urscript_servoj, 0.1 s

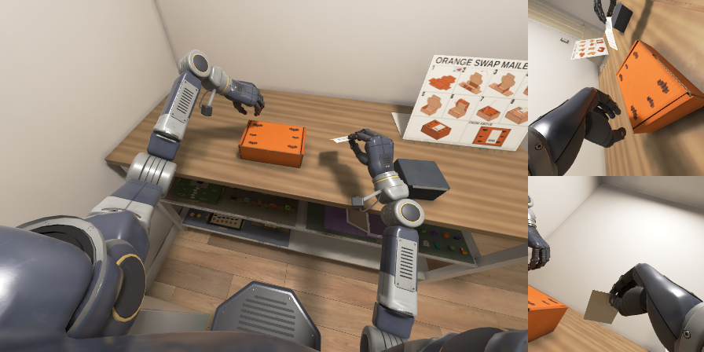R joints 53 9 -46 102 99 -28 -79, 574 -157 157, 84 43 -34, 34 8 94, 0, tips 15 42 123, 20 53 125, 4 50 125, -12 46 121, -28 49 109. L joints 25 68 -34 55 69 -80 -83, 684 185 131, 47 -1 -88, -10 99 -7, 26, tips 15 -26 124, 21 -67 125, 4 -67 125, -13 -68 121, -28 -70 109. Torso joints 485. Base. Head 12 53. Camera 106 15 539, 59 12 -80, 20 -98 0
servoj([0.9225, 0.1599, -0.7989, 1.7826, 1.7279, -0.4898, -1.3708]) # right
rq_move(255) # right
set_thumb([0.015, 0.042, 0.123]) # right
set_index([0.020, 0.053, 0.125]) # right
set_middle([0.004, 0.050, 0.125]) # right
set_ring([-0.012, 0.046, 0.121]) # right
set_little([-0.028, 0.049, 0.109]) # right
servoj([0.4396, 1.1784, -0.5892, 0.9651, 1.2113, -1.3964, -1.4522]) # left
rq_move(186) # left
set_thumb([0.015, -0.026, 0.124]) # left
set_index([0.021, -0.067, 0.125]) # left
set_middle([0.004, -0.067, 0.125]) # left
set_ring([-0.013, -0.068, 0.121]) # left
set_little([-0.028, -0.070, 0.109]) # left
set_torso([0.485])
set_base([0.000, 0.000, 0.0000])
set_head([0.2022, 0.9210])

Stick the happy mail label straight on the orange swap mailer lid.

servoj([0.7586, 0.1872, -0.8540, 1.7730, 1.6976, -0.2700, -1.3820]) # right
set_thumb([0.015, 0.049, 0.121]) # right
set_index([0.021, 0.049, 0.123]) # right
set_middle([0.004, 0.048, 0.124]) # right
servoj([0.4394, 1.1784, -0.5889, 0.9642, 1.2116, -1.3962, -1.4528]) # left
rq_move(185) # left
set_thumb([0.014, -0.026, 0.124]) # left
set_index([0.021, -0.068, 0.125]) # left
set_middle([0.004, -0.068, 0.125]) # left
set_base([0.000, 0.000, 0.0001])
